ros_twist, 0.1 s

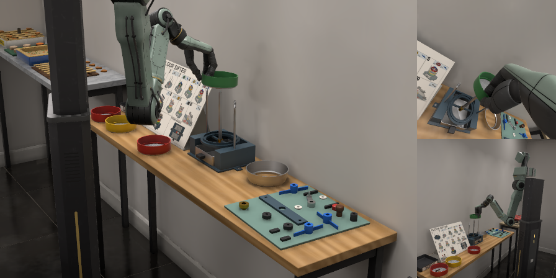R 351 331 330, 14 -2 -99, 98 17 13, 0, tips 20 48 148, 23 65 150, 5 62 148, -16 65 145. Base. Camera -81 -2009 966, 18 92 -35, 98 -19 0

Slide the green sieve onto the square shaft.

twist: {linear: {x: 0.013, y: -0.009, z: -0.044}, angular: {x: 0.00, y: 0.00, z: 0.00}}
gripper: {position: 0.000}
thumb: {thumb_x: 0.000, thumb_y: 0.000, thumb_z: 0.000}
index: {index_x: 0.000, index_y: 0.000, index_z: 0.000}
middle: {middle_x: 0.000, middle_y: 0.000, middle_z: 0.000}
ring: {ring_x: 0.000, ring_y: 0.000, ring_z: 0.000}
cmd_vel: {linear: {x: 0.000, y: 0.000}, angular: {z: 0.00}}
